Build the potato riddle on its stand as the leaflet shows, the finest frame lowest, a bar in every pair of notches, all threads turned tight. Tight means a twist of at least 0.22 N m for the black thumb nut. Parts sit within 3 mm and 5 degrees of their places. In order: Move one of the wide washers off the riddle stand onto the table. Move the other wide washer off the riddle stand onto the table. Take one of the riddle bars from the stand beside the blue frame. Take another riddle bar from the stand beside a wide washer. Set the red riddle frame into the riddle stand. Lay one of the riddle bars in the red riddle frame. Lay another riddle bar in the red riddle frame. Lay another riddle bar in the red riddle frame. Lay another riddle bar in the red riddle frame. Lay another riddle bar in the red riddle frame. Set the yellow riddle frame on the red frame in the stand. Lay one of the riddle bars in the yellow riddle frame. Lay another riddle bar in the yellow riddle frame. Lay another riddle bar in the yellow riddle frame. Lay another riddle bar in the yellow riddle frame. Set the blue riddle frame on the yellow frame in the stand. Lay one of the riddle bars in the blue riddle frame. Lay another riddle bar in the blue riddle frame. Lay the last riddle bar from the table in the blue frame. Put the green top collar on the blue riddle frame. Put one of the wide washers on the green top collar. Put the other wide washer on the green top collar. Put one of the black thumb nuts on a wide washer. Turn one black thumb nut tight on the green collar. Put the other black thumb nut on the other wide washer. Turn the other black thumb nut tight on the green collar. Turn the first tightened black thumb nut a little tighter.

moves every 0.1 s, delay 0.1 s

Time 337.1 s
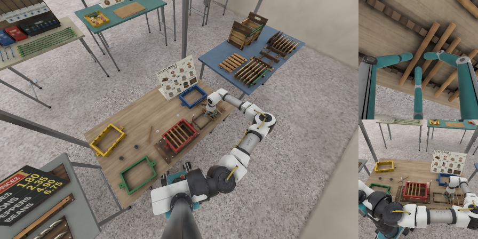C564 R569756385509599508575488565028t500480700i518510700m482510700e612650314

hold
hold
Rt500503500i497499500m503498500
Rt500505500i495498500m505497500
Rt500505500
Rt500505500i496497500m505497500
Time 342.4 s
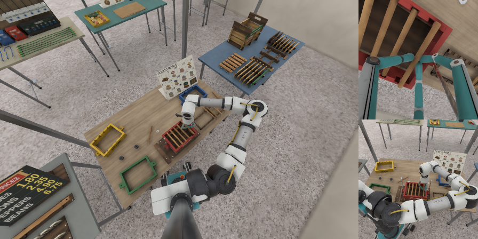C564 R515729343505600505575493566009t500484700i507505699m494505699e596636326

R495502496
R497503497e498499500
R498504498
R499505498
R499506498
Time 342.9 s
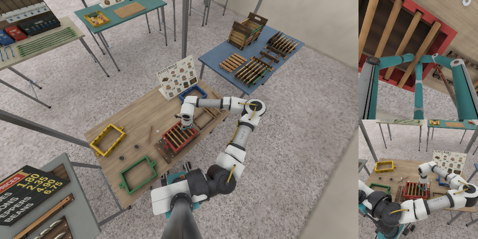C564 R513731342505600505575493566009t500484700i507505699m494505699e595637327

R500506499
R500504499
hold
R499500499
hold
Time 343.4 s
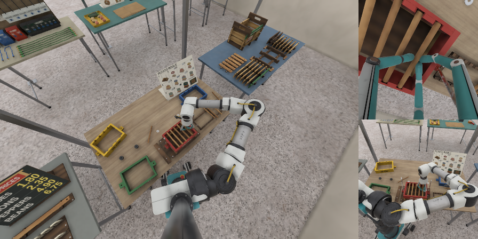C564 R514734342505600505575493566009t500484700i507505699m494505699e595637327

hold
Rt500503499m502498499
Rt500501500i500499500m501499500
Rt500499500i501500500m499500500
Rt500499500i501501500m498500500
Rt500498500i502501500m498501500
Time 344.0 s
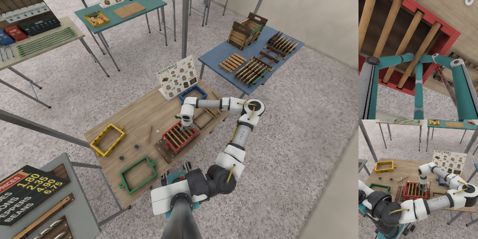C564 R513734342505600505575493566011t500482700i508506699m493506699e595638327

Rt500498500i503501500m497501500
Rt500495500i507504500m493503500
Ri508504500m491504500
Rt500499499
Rt500502499m496502500
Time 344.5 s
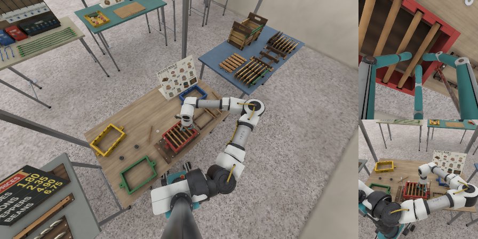C564 R513734342505600505575493566027t500478700i516510699m484510699e595637327

hold
Ri501500500m499500500
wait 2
R499488499500502500500t500494500i506503500m494503500
R496478502500504500500t500488500i510506500m490506500
R489476515500512501500t500484500i514508500m486508500
R481484530500520502500t500484500i515508500m485508500
